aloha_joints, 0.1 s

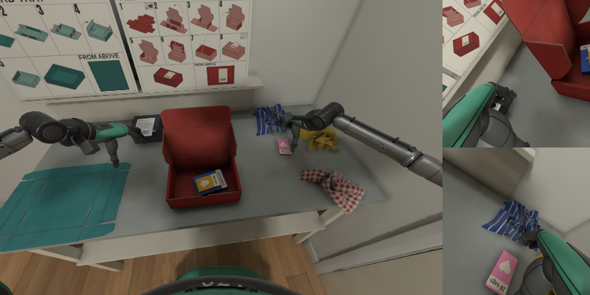R joints 53 51 -61 86 47 -51 38, 595 -270 872, 1 6 -100, 100 0 1, 96, tips 15 -21 119, 21 111 121, 4 112 122, -12 112 119, -28 109 99. L joints 16 76 -23 115 73 -46 -1, 463 299 939, 5 -2 -100, -87 50 -5, 96, tips 15 9 124, 21 -102 125, 4 -102 125, -12 -103 122, -27 -98 105. Torso joints 310. Base. Head 0 45. Camera 108 0 1363, 66 0 -75, 0 -100 0
[0.272, 1.333, -0.401, 2.001, 1.277, -0.805, -0.011, 1.00, 0.015, 0.009, 0.124, 0.021, -0.102, 0.125, 0.004, -0.102, 0.125, -0.012, -0.103, 0.122, -0.027, -0.098, 0.105, 0.930, 0.896, -1.068, 1.494, 0.828, -0.882, 0.662, 1.00, 0.015, -0.021, 0.119, 0.021, 0.111, 0.121, 0.004, 0.112, 0.122, -0.012, 0.112, 0.119, -0.028, 0.109, 0.099, 0.310, 0.000, 0.000, 0.000, 0.001, 0.787]

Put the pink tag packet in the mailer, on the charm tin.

[0.269, 1.333, -0.401, 2.000, 1.277, -0.803, -0.012, 0.99, 0.015, 0.008, 0.124, 0.021, -0.102, 0.126, 0.004, -0.103, 0.125, -0.012, -0.103, 0.122, -0.028, -0.102, 0.103, 0.927, 0.852, -1.109, 1.415, 0.795, -0.820, 0.673, 1.00, 0.015, -0.016, 0.122, 0.021, 0.110, 0.121, 0.005, 0.112, 0.122, -0.012, 0.110, 0.120, -0.028, 0.107, 0.100, 0.310, 0.000, 0.000, 0.000, 0.001, 0.787]
